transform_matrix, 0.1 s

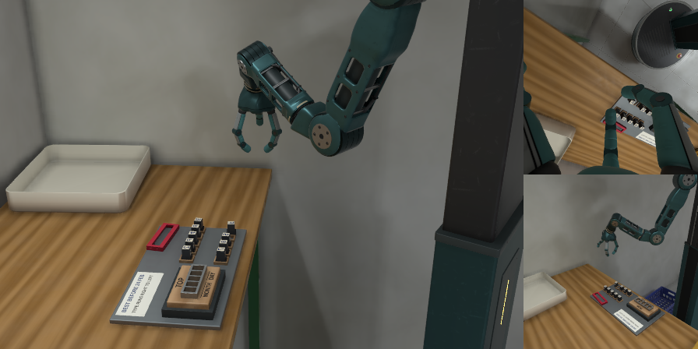R 478 -141 197, 0 0 -100, -52 85 0, 97, tips 0 -115 131, 24 14 153, -24 14 153. Base. Camera -364 1090 780, 51 -76 -41, -83 -56 -1
matrix: -0.855 -0.519 -0.001 0.478 -0.519 0.855 -0.001 -0.141 0.001 -0.001 -1.000 0.197; gripper: 0.097; thumb: 0.000 -0.115 0.131; index: 0.024 0.014 0.153; middle: -0.024 0.014 0.153
base: 0.000 0.000 0.000

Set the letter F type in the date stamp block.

matrix: -0.841 -0.541 -0.001 0.475 -0.541 0.841 -0.001 -0.115 0.001 -0.001 -1.000 0.179; thumb: 0.000 -0.116 0.131
